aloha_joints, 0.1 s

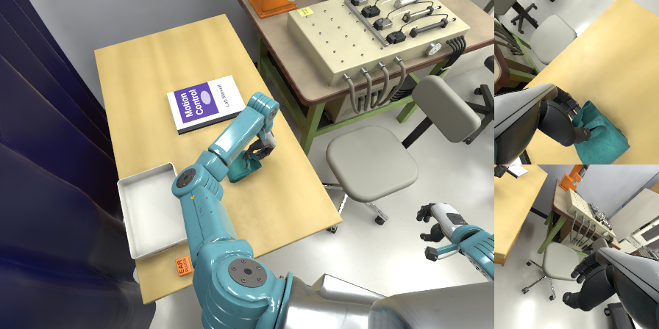R joints 32 32 -43 139 16 -101 48, 400 -132 888, 0 0 -100, 99 17 0, 31, tips 15 24 124, 21 70 125, 4 70 125. L joints 52 41 -40 76 54 -96 -26, 485 379 811, -44 44 -78, -56 55 63, 30, tips 15 -24 124, 21 -69 125, 4 -69 125. Torso joints 283. Base. Camera 76 216 1616, 41 19 -89, 35 -93 -3
[0.904, 0.722, -0.701, 1.331, 0.934, -1.676, -0.461, 0.31, 0.015, -0.024, 0.124, 0.021, -0.069, 0.125, 0.004, -0.069, 0.125, 0.552, 0.565, -0.758, 2.421, 0.286, -1.762, 0.829, 0.33, 0.015, 0.024, 0.124, 0.021, 0.070, 0.125, 0.004, 0.070, 0.125, 0.283, 0.000, 0.000, 0.000]

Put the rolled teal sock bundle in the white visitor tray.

[0.885, 0.777, -0.622, 1.429, 1.010, -1.670, -0.452, 0.61, 0.015, -0.007, 0.124, 0.021, -0.086, 0.125, 0.004, -0.085, 0.125, 0.553, 0.563, -0.760, 2.422, 0.284, -1.765, 0.830, 0.32, 0.015, 0.024, 0.125, 0.021, 0.069, 0.126, 0.004, 0.070, 0.125, 0.283, 0.000, 0.000, 0.000]
